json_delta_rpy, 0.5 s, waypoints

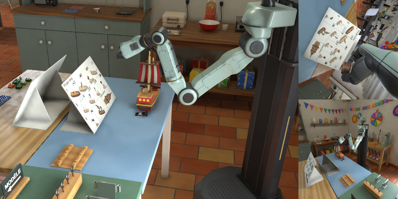R 644 -325 355, 9 -93 -37, 95 19 -24, 25, tips 20 26 149, 20 86 150, 8 54 76, -13 52 67. Base. Camera 1113 1352 963, -31 -84 -45, -94 34 1

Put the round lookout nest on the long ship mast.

{"arm": {"position": {"x": -137.3, "y": -46.6, "z": 30.0}, "rotation": {"roll": 9.6, "pitch": -9.2, "yaw": -34.2}, "grip": 0.08, "thumb": {"thumb_x": 1.0, "thumb_y": 15.6, "thumb_z": -2.9}, "index": {"index_x": 2.1, "index_y": -15.7, "index_z": -3.1}, "middle": {"middle_x": 0.0, "middle_y": -0.8, "middle_z": 0.5}, "ring": {"ring_x": 0.0, "ring_y": 0.1, "ring_z": 0.0}}, "base": {"forward": 0.3, "left": 0.0, "turn_left": 0.0}}
